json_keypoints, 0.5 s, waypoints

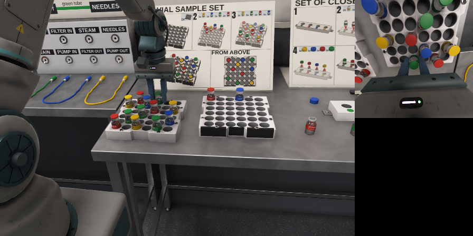R 575 -86 46, -1 0 -100, -1 100 0, 24. Base. Camera -154 -304 426, 84 19 -51, 18 -98 -6
{"arm": {"points": [575.7, -85.2, 165.7, 575.1, -107.8, 45.8, 574.8, -63.5, 45.6]}, "base": [0.0, 0.0, 0.000]}

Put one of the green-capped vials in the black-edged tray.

{"arm": {"points": [575.7, -85.1, 189.9, 575.1, -95.9, 70.0, 575.0, -75.5, 69.9]}, "base": [-0.1, 0.0, 0.000]}
